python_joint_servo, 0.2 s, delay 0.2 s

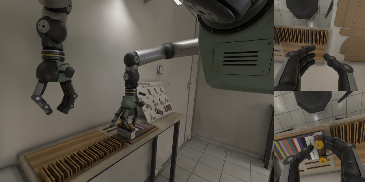R joints 88 9 -105 95 -74 -3 92, 463 7 908, -1 0 -100, 12 99 0, 32, tips 0 -25 145, 23 24 146, 0 25 146, -23 93 137. L joints 123 55 -128 112 -74 13 53, 484 334 1040, -1 0 -100, -1 100 0, 21, tips 0 20 144, 23 -19 147, 0 -19 147, -23 -18 146. Torso joints 803. Base. Camera 28 496 1166, 63 -77 -14, -77 -64 5
right.servo_j([1.534, 0.165, -1.838, 1.661, -1.298, -0.057, 1.614])
right.gripper.move(0.032)
right.move_thumb(0.000, -0.025, 0.145)
right.move_index(0.023, 0.024, 0.146)
right.move_middle(0.000, 0.025, 0.146)
right.move_ring(-0.023, 0.093, 0.137)
left.servo_j([2.144, 0.961, -2.236, 1.949, -1.289, 0.233, 0.926])
left.gripper.move(0.021)
left.move_thumb(0.000, 0.020, 0.144)
left.move_index(0.023, -0.019, 0.147)
left.move_middle(0.000, -0.019, 0.147)
left.move_ring(-0.023, -0.018, 0.146)
torso.move(0.803)
base.move(0.000, 0.000, 0.000)

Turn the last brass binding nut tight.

right.servo_j([1.614, 0.122, -1.952, 1.667, -1.189, 0.014, 0.758])
right.move_ring(-0.023, 0.102, 0.130)
left.servo_j([2.139, 0.961, -2.237, 1.949, -1.283, 0.228, 0.926])
left.gripper.move(0.022)
torso.move(0.806)
